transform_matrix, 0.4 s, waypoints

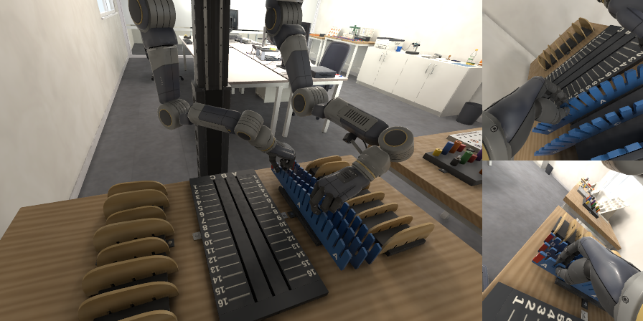R 349 143 55, 0 14 -99, 1 99 14, 1, tips 15 39 124, 25 55 125, 7 55 125, -10 40 63, -21 39 57. L 573 141 89, 0 -14 -99, 1 99 -14, 1, tips 15 -39 124, 24 -56 125, 7 -56 125, -10 -40 64, -21 -39 57. Base. Camera 877 -217 517, -76 30 -58, 33 94 6
right matrix: -1.000 0.006 0.003 0.349 0.006 0.990 0.138 0.143 -0.003 0.138 -0.990 0.055; gripper: 0.001; thumb: 0.015 0.039 0.124; index: 0.025 0.055 0.125; middle: 0.007 0.055 0.125; ring: -0.010 0.040 0.063; little: -0.021 0.039 0.057
left matrix: -1.000 0.008 0.000 0.573 0.008 0.990 -0.138 0.141 -0.001 -0.138 -0.990 0.089; gripper: 0.001; thumb: 0.015 -0.039 0.124; index: 0.024 -0.056 0.125; middle: 0.007 -0.056 0.125; ring: -0.010 -0.040 0.064; little: -0.021 -0.039 0.057
base: 0.000 0.000 0.000

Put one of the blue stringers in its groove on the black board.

right matrix: -1.000 0.005 0.002 0.345 0.005 0.990 0.141 0.071 -0.001 0.141 -0.990 0.075; gripper: 0.000; thumb: 0.017 0.057 0.117; index: 0.022 0.046 0.122; middle: 0.006 0.048 0.121; ring: -0.010 0.040 0.058; little: -0.021 0.040 0.053
left matrix: -1.000 0.011 0.012 0.569 0.009 0.991 -0.137 0.068 -0.014 -0.137 -0.990 0.109; gripper: 0.000; thumb: 0.017 -0.054 0.118; index: 0.022 -0.047 0.122; middle: 0.006 -0.048 0.121; ring: -0.010 -0.040 0.060; little: -0.020 -0.039 0.055
base: 0.001 0.000 0.001
